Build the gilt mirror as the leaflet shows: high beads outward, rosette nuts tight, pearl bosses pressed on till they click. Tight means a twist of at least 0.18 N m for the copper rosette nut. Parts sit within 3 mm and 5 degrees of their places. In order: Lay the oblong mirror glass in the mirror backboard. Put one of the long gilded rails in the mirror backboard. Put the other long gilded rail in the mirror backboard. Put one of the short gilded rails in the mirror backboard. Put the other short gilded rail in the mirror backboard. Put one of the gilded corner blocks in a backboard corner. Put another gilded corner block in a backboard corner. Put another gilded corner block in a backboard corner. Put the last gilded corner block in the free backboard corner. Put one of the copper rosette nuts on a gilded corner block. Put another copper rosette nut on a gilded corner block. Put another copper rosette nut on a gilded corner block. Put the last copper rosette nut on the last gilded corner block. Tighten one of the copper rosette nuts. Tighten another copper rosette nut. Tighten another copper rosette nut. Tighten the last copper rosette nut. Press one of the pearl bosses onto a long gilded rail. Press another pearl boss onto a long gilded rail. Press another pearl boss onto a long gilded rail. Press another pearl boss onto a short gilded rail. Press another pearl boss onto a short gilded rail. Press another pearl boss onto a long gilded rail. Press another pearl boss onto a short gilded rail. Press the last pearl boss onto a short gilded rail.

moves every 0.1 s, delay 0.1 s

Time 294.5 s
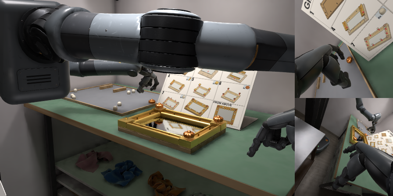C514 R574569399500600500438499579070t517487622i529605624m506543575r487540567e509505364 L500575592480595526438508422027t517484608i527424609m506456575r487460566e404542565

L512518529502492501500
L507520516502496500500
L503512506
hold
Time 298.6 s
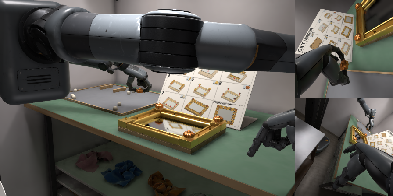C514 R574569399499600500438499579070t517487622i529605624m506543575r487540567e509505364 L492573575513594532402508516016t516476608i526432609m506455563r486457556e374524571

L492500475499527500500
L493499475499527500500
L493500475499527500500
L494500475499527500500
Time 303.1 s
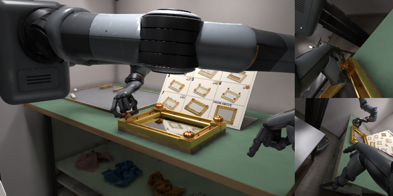C514 R574569399499600500438499579070t517487622i529605624m506543575r487540567e509505364 L482583509519594473568507573017t516476607i526431609m506455563r486457556e411531569

L498502501t502493498i499509497
L498502500t502491498i499510497
Lt502490497i499511496
L499502499t503488496i499512495
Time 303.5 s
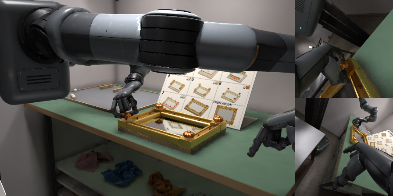C514 R574569399499600500438499579070t517487622i529605624m506543575r487540567e509505364 L482583509519594473568507573016t516476607i526432609m506455563r486457556e411531569

Li499511496
L500502498t503489496
L501502498
L501501499
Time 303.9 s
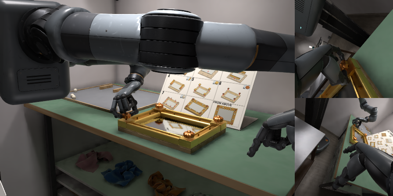C514 R574569399499600500438499579070t517487622i529605624m506543575r487540567e509505364 L482583509519594473568507573016t515476607i526432608m506455563r486457556e411531569

L501501500
hold
hold
L500501501
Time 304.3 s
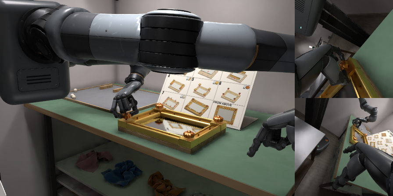C514 R574569399499600500438499579070t517487622i529605624m506543575r487540567e509505364 L482583509519594473568507573016t515476607i526432609m506455563r486457556e411531569

hold
hold
L500502500
hold
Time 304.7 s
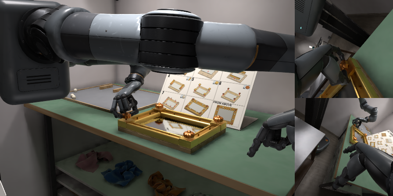C514 R574569399499600500438499579070t517487622i529605624m506543575r487540567e509505364 L482583509519594473568507573016t515476607i526432609m506455563r486457556e411531569

L500503500t504490497
L500504500
L500500500
L500500501500500500500
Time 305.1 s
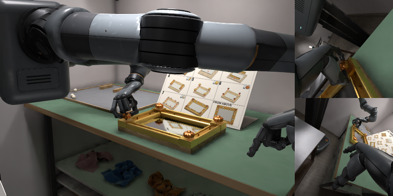C514 R574569399500600500438499579070t517487622i529605624m506543575r487540567e509505364 L482583509519594473568507573016t516476607i526432608m506455563r486457556e411531569

hold
hold
hold
hold
L500502501
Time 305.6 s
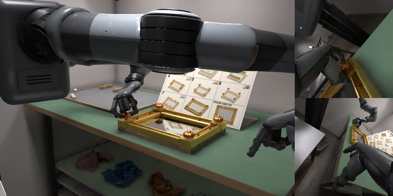C514 R574569399499600500438499579070t517487622i529605624m506543575r487540567e509505364 L482583509519594473568507573016t516476607i526432609m506455563r486457556e411531569

L500503502
L499503502
hold
L498503501
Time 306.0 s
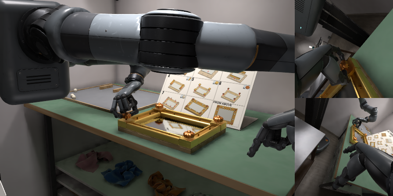C514 R574569399500600500438499579070t517487622i529605624m506543575r487540567e509505364 L482583509519594473568507573016t516476607i526432609m506455563r486457556e411531569

hold
L498503499
hold
L499503498
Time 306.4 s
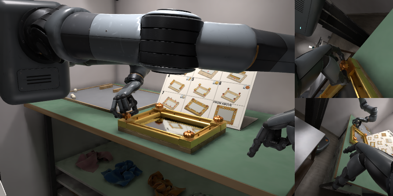C514 R574569399499600500438499579070t517487622i529605624m506543575r487540567e509505364 L482583509519594473568507573016t515476607i526432608m506455563r486457556e411531569

hold
L500502498
L501502499
hold
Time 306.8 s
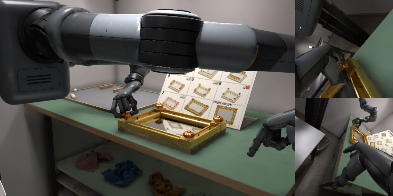C514 R574569399499600500438499579070t517487622i529605624m506543575r487540567e509505364 L482583509519594473568507573016t516476607i526432608m506455563r486457556e411531569

L501503500
L500503501
hold
L499502501
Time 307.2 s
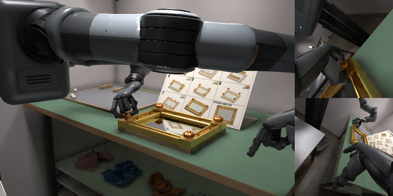C514 R574569399500600500438499579070t517487622i529605624m506543575r487540567e509505364 L482583509519594473568507573016t516476607i526432608m506455563r486457556e411532569

hold
L500503501500500500500
hold
hold
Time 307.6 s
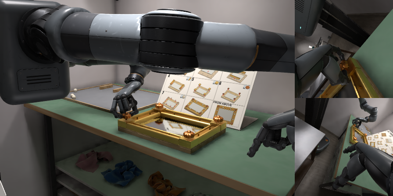C514 R574569399499600500438499579070t517487622i529605624m506543575r487540567e509505364 L482583509519594473568507573016t516476607i526432608m506455563r486457556e411531569

hold
hold
L500504501
L500505501
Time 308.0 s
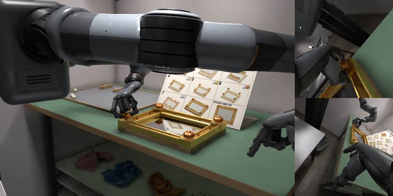C514 R574569399500600500438499579070t517487622i529605624m506543575r487540567e509505364 L482583509519594473568507573016t516476607i526432608m506455563r486457556e411531569

L500506501
L500507501
L500500501
hold
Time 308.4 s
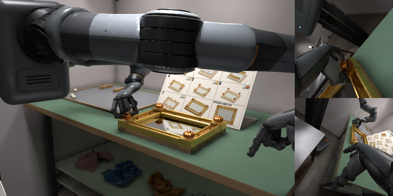C514 R574569399500600500438499579070t517487622i529605624m506543575r487540567e509505364 L482584509519594473568506573016t516476607i526432608m506455563r486457556e411532569

Lt504489496
hold
hold
hold
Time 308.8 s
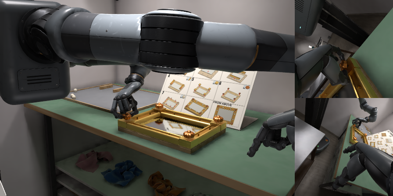C514 R574569399499600500438499579070t517487622i529605624m506543575r487540567e509505364 L482583509519594473568507573016t517476608i526432609m506455563r486457556e411532569

L499490500t502493497i499507498
L498480502t502496498i499504499
L493478512
L486482523
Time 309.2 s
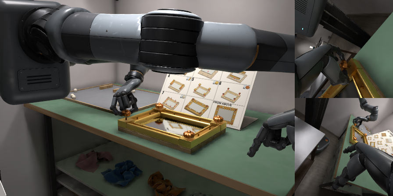C514 R574569399499600500438499579070t517487622i529605624m506543575r487540567e509505364 L481579510519594473568507573017t518476607i526431609m506455563r486457556e411530569

L481491532t501495498i499506498
L478500537t501494498i499508498
L479511536t501495498i499506498e474490506
L482522531t501496498
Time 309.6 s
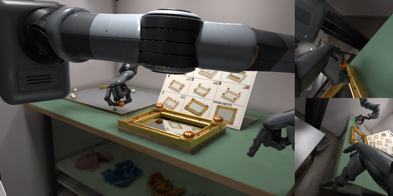C514 R574569399499600500438499579070t517487622i529605624m506543575r487540567e509505364 L474574523519594473568507573017t518476607i526431609m506455563r486457556e400525573

L489532519
L496537508
L499533502t501495498i499507498
L500524500t501493498i499508497
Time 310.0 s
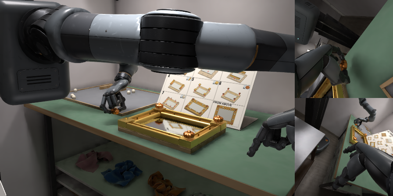C514 R574569399499600500438499579070t517487622i529605624m506543575r487540567e509505364 L468587532519594473568507573017t518476607i526431609m506455563r486457556e395527573

L500514500t501492498i499509497
L500507500t501493498i499508497
L500503500t501496498i500505498
L500503500
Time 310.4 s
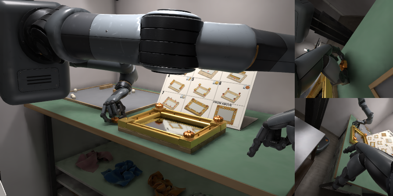C514 R574569399499600500438499579070t517487622i529605624m506543575r487540567e509505364 L468595532519594473569507572017t517476607i526431609m506455563r486457556e395530572

hold
hold
hold
Lt501498499i500503499
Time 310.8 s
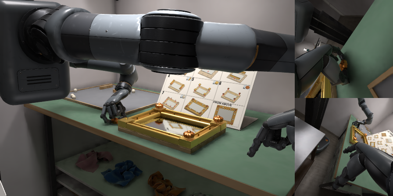C514 R574569399499600500438499579070t517487622i529605624m506543575r487540567e509505364 L468596532519594473569507572017t518476607i526431609m506455563r486457556e395531572

Lt500500501i500501500
L499499500t500501500i500499500
Lt500502500i500499500
Lt500502500i500498500
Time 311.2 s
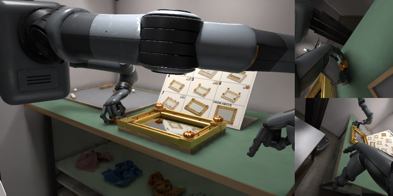C514 R574569399499600500438499579070t517487622i529605624m506543575r487540567e509505364 L468596532519594473569507573018t517477608i526430610m506455563r486457556e395531572

Lt500503500i500497500
Lt500505500i501495500m500501504r500501504
Lm500500506r500501505
Lm500500506r500501505
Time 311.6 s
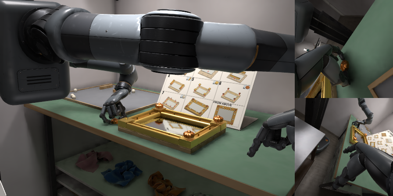C514 R574569399499600500438499579070t517487622i529605624m506543575r487540567e509505364 L468595532519594473569507573024t517481608i526426610m506456564r487458557e395530572

Lm500500506r500501505
Li500500499m500500505r500501505
Lm500500504r500501504
L500494500
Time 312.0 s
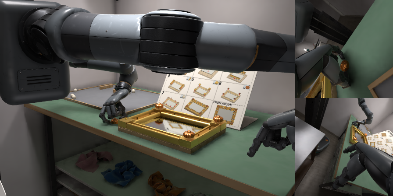C514 R574569399499600500438499579070t517487622i529605624m506543575r487540567e509505364 L468595532519595473569507573027t517483608i527424609m506456572r487459564e395530572

L500484500
L500477500502500501500
L500477500506501504500
L500483499511502507500
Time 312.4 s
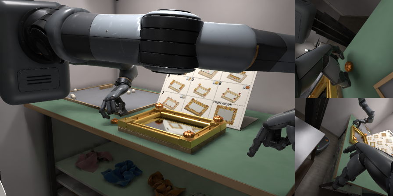C514 R574569399499600500438499579070t517487622i529605624m506543575r487540567e509505364 L468589532518595475568506573027t517483608i527424609m506456574r487460566e395528573

L501492499516502511500e523492501
L501501499516502512500e525495499
L501507499512502509500
L500508499507501505500
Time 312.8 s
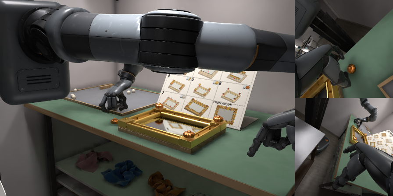C514 R574569399500600500438499579070t517487622i529605624m506543575r487540567e509505364 L468585533504600494570501572027t517483608i527424609m506456574r487460566e403525573

hold
L499501500501500500500
hold
hold
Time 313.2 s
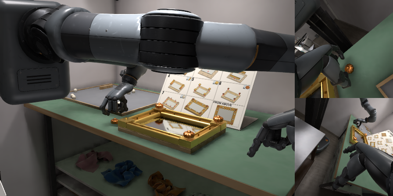C514 R574569399499600500438499579070t517487622i529605624m506543575r487540567e509505364 L468587533500600501570500571027t517483608i527424609m506456574r487460566e406526572

L500503499
L500508498
L500513499
L500515500
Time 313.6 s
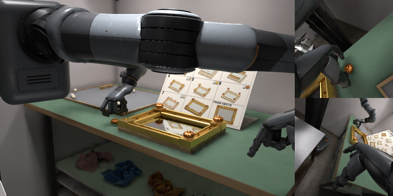C514 R574569399499600500438499579070t517487622i529605624m506543575r487540567e509505364 L468589532500600501570500571027t517483608i527424609m506456574r487460566e407526572

L500514500
L500511499
L500508499
L500504500
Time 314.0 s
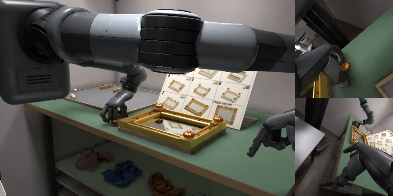C514 R574569399499600500438499579070t517487622i529605624m506543575r487540567e509505364 L468595532500600501570500571027t517483608i527424609m506456574r487460566e407529571

hold
L500500500
hold
L499500500
Lt500497500i500502500
Lt500492500i499508500
Lt500496500i500501500
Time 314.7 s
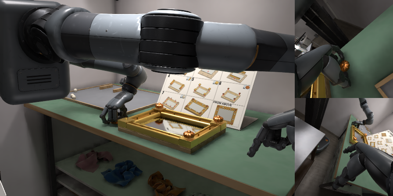C514 R574569399499600500438499579070t517487622i529605624m506543575r487540567e509505364 L468596532500600501570499571026t517483608i527424609m506456574r487460566e407530571

Lt500494498i499506498m500500498r500500498
Lt501488497i499511496m500500497r500500497
L500500500t502484495i499516493m500500497r500500497
Lt502486496i499513495m500500497r500500497
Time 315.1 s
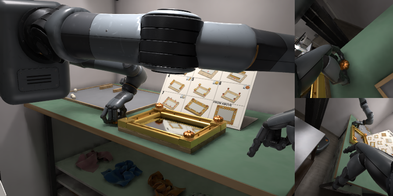C514 R574569399499600500438499579070t517487622i529605624m506543575r487540567e509505364 L468596532500600501570499571016t517476607i526430608m506456573r487460565e407530571

Lt502484495i499515494m500500497r500500497
Lm500500497r500500497
Lm500500497r500500497
L500498500t503486494m500500497
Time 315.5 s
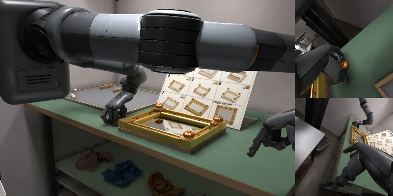C514 R574569399499600500438499579070t517487622i529605624m506543575r487540567e509505364 L468596532500600501570499571015t516474607i526430608m506456569r487460561e407530571

L500488500t503487495i499515494m500500497r500499498
L500475500m500500497r500499498
L502461497500501500500t504487495i499514494
L506455492500503501500t503488495i499513494m500499498r500499499
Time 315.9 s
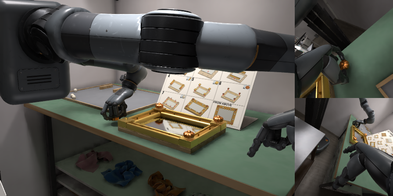C514 R574569399499600500438499579070t517487622i529605624m506543575r487540567e509505364 L468591532500600501570499571015t516474607i526430609m506456565r487459558e406527571

L514464478500507501500t503488496
L523478464500510500500t503489496r500499499e541491491
L526492457500512500500i499512495r500499499e548490486
L523502458500512500500
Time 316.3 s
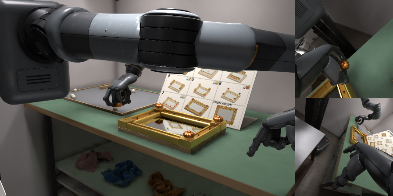C514 R574569399500600500438499579070t517487622i529605624m506543575r487540567e509505364 L474575523500600501577499564016t516475607i526430608m506455563r487458557e417522570

L514512471500508500500
L506517487500503500500
L501513497
hold
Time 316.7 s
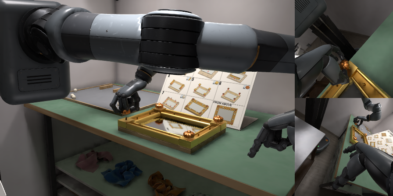C514 R574569399499600500438499579070t517487622i529605624m506543575r487540567e508504364 L481580510499600502584500554016t517475607i526430608m506455563r486457556e430524563

hold
hold
hold
L500502501
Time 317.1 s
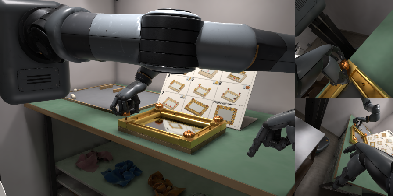C514 R574569399499600500438499579070t517487622i529605624m506543575r487540567e509505364 L481581510499600502584500554016t517475607i526430608m506455563r486457556e430525563

L500504501
L500504500
L500503500
L500503500
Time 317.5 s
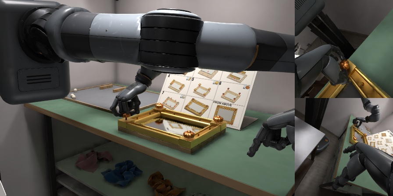C514 R574569399499600500438499579070t517487622i529605624m506543575r487540567e509505364 L481582510499600502584500554016t517475607i526430608m506455563r486457556e430526563

L500503500
L500503500
L500500500
hold
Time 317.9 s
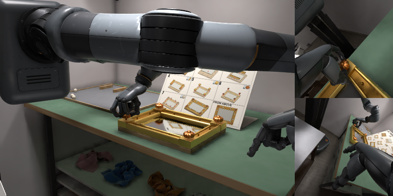C514 R574569399500600500438499579070t517487622i529605624m506543575r487540567e509505364 L481583510499600502584500554016t517475607i526431608m506455563r486457556e430526563

hold
hold
hold
hold
L501501502
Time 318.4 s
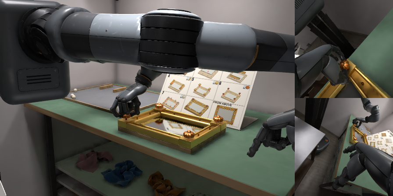C514 R574569399499600500438499579070t517487622i529605624m506543575r487540567e509505364 L481583510499600502584500554016t517475607i526431608m506455563r486457556e430526563

L501502503
L500502502
L499501501
hold
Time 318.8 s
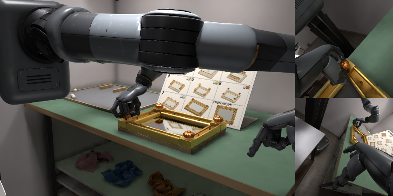C514 R574569399499600500438499579070t517487622i529605624m506543575r487540567e509505364 L481584510499600502584500554016t517475607i526431608m506455563r486457556e430526563

L498500500
hold
L499500499
hold
L500500499
L501500499
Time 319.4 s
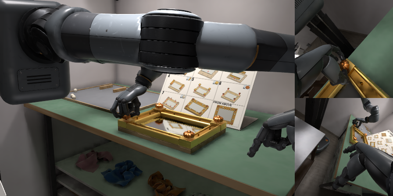C514 R574569399499600500438499579070t517487622i529605624m506543575r487540567e509505364 L481584510499600502584500554016t517475607i526431608m506455563r486457556e430526563

hold
L501499500
L501499501
hold
